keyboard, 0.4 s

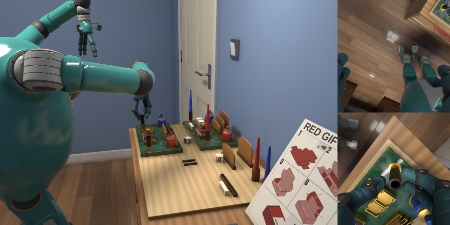R -141 421 1261, 0 100 0, 58 0 81, 23, tips 0 -21 145, 12 20 147, -12 20 146. L -392 124 1353, 0 100 -1, 62 -1 -78, 126, tips 0 75 145, 12 -74 147, -12 -74 147. Base. Camera 507, -1 31 95, 100 3 0

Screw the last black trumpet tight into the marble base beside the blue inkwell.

R> d2 q47 x1
